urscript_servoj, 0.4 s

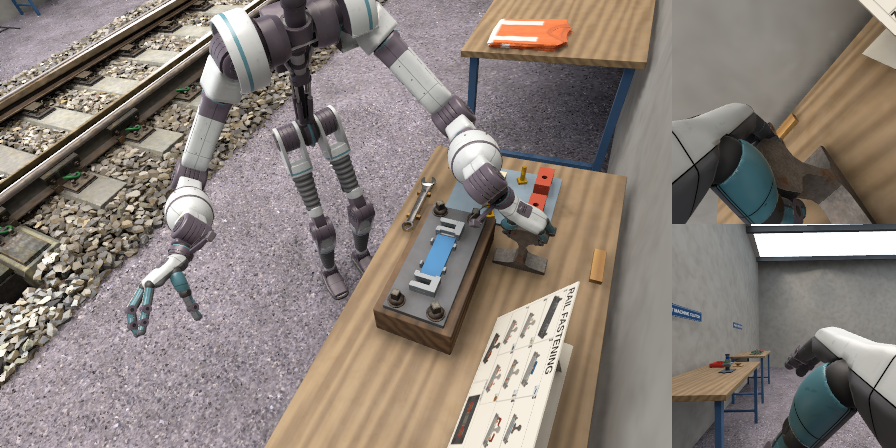R joints 3 36 23 115 -19 -47 90, 617 -668 274, 77 -22 -60, 22 -79 57, 119, tips 21 -14 152, 30 130 154, 6 130 155. L joints 57 23 -36 83 -3 -101 48, 798 291 126, -21 28 -94, -82 -57 1, 51, tips 25 -21 153, 31 -93 154, 7 -93 155. Torso joints 519. Base. Camera 1362 -418 1112, -67 20 -71, 44 88 -17
servoj([0.0501, 0.6221, 0.3943, 2.0101, -0.3241, -0.8180, 1.5661]) # right
rq_move(0) # right
set_thumb([0.021, -0.014, 0.152]) # right
set_index([0.030, 0.130, 0.154]) # right
set_middle([0.006, 0.130, 0.155]) # right
servoj([0.9863, 0.3987, -0.6239, 1.4566, -0.0478, -1.7682, 0.8463]) # left
rq_move(145) # left
set_thumb([0.025, -0.021, 0.153]) # left
set_index([0.031, -0.093, 0.154]) # left
set_middle([0.007, -0.093, 0.155]) # left
set_torso([0.519])
set_base([0.000, 0.000, 0.0000])

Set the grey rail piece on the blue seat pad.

servoj([0.0401, 0.6170, 0.3969, 2.0073, -0.3272, -0.8100, 1.5679]) # right
servoj([0.9972, 0.4002, -0.6152, 1.4803, -0.0454, -1.7954, 0.8344]) # left
rq_move(178) # left
set_thumb([0.023, -0.046, 0.148]) # left
set_index([0.030, -0.077, 0.151]) # left
set_middle([0.006, -0.083, 0.152]) # left
set_torso([0.521])
